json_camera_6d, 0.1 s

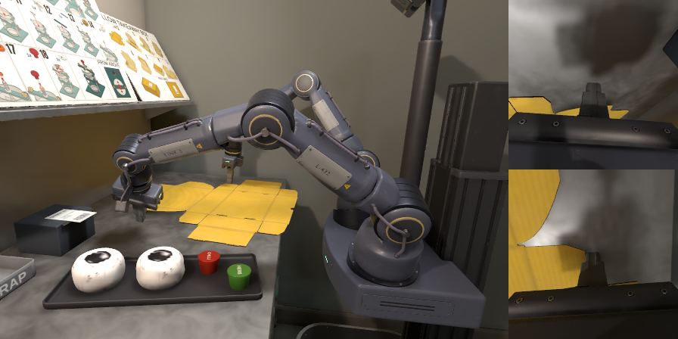R -102 46 1267, -13 91 40, 24 -36 90, 0. L -304 126 817, -18 72 67, -97 -25 0, 0. Base. Camera 365, 3 -97 -24
{"right": {"position": [-0.102, 0.046, 1.267], "rotation": [-0.962, -0.212, 0.174, 0.243, -0.363, 0.900], "gripper": 0.000}, "left": {"position": [-0.304, 0.126, 0.817], "rotation": [-0.165, 0.649, -0.742, -0.969, -0.247, 0.000], "gripper": 0.000}, "base": [0.000, 0.000, 0.000]}

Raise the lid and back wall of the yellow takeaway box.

{"right": {"position": [-0.114, 0.050, 1.253], "rotation": [-0.962, -0.211, 0.174, 0.242, -0.360, 0.901], "gripper": 0.000}, "left": {"position": [-0.304, 0.126, 0.817], "rotation": [-0.166, 0.650, -0.741, -0.969, -0.246, 0.001], "gripper": 0.001}, "base": [0.000, 0.000, 0.000]}
